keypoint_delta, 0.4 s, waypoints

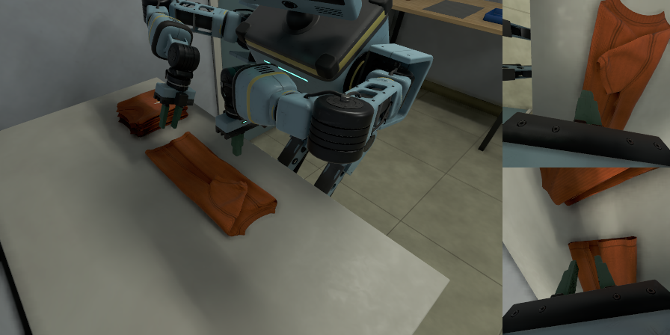R -258 553 806, -32 91 -27, 68 42 60, 31. L -39 553 674, -5 100 -3, -75 -6 -65, 0. Base. Camera 1443, 0 67 74, 100 0 0

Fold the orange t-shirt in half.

R519501478 L500500500496500497503500503 B500473500
